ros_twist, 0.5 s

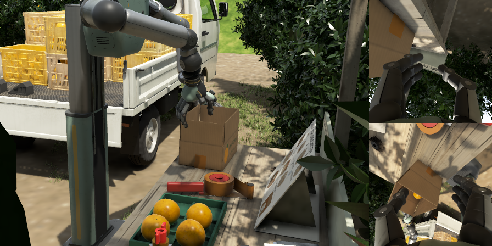R 475 -217 254, 3 35 -94, -76 -60 -25, 94, tips 0 -57 145, 23 54 147, 0 55 146, -23 55 147. L 455 328 127, 77 -44 -46, 39 90 -22, 32, tips 0 25 144, 23 -23 146, 0 -24 147, -23 -24 146. Base. Camera 891 -1725 683, -28 92 -28, 95 30 3

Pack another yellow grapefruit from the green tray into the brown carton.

right_twist: {linear: {x: 0.012, y: -0.258, z: -0.050}, angular: {x: -0.10, y: 0.19, z: -0.78}}
right_gripper: {position: 0.095}
right_thumb: {thumb_x: 0.000, thumb_y: 0.000, thumb_z: 0.000}
right_index: {index_x: 0.000, index_y: 0.000, index_z: 0.000}
right_middle: {middle_x: 0.000, middle_y: 0.000, middle_z: 0.000}
right_ring: {ring_x: 0.000, ring_y: 0.000, ring_z: 0.000}
left_twist: {linear: {x: 0.000, y: -0.001, z: 0.000}, angular: {x: 0.00, y: 0.00, z: 0.00}}
left_gripper: {position: 0.032}
left_thumb: {thumb_x: 0.000, thumb_y: 0.000, thumb_z: 0.000}
left_index: {index_x: 0.000, index_y: 0.000, index_z: 0.000}
left_middle: {middle_x: 0.000, middle_y: 0.000, middle_z: 0.000}
left_ring: {ring_x: 0.000, ring_y: 0.000, ring_z: 0.000}
cmd_vel: {linear: {x: 0.000, y: 0.000}, angular: {z: 0.000}}
